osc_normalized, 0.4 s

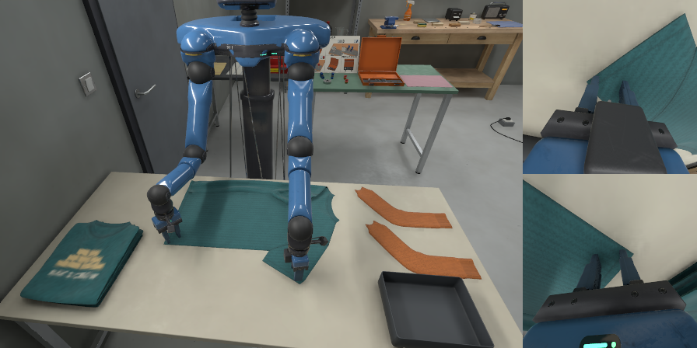R 603 -258 15, 0 0 -100, 72 -69 0, 35. L 711 235 15, 0 0 -100, -97 -23 0, 39. Base. Camera 1298 203 907, -78 -11 -62, -12 99 -3

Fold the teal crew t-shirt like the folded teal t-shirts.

[-0.017, 0.020, -0.003, -0.002, 0.004, -0.001, 0.64, -0.031, -0.009, -0.003, -0.001, -0.004, 0.000, 0.62, 0.000, 0.000, 0.000]
